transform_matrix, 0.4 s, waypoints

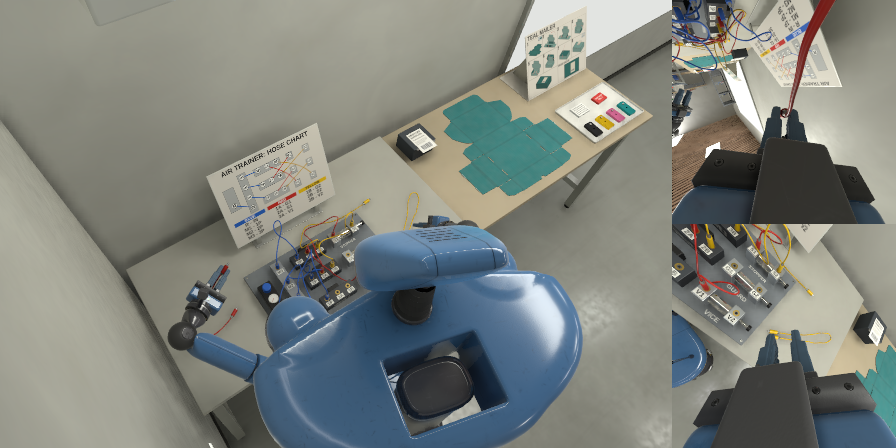R 432 -283 219, 60 30 -74, 79 -37 49, 22. L 436 357 288, 77 -61 -16, 62 68 40, 12. Base. Camera -262 286 1586, 49 -20 -85, -32 -95 4
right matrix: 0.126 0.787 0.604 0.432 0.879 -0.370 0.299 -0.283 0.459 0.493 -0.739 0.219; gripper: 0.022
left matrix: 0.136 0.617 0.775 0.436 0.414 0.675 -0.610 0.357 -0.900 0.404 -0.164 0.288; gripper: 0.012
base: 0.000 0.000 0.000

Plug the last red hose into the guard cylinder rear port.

right matrix: 0.126 0.787 0.603 0.432 0.879 -0.370 0.299 -0.283 0.459 0.493 -0.739 0.219
left matrix: 0.440 0.466 0.767 0.414 0.505 0.578 -0.641 0.357 -0.742 0.670 0.019 0.413; gripper: 0.000
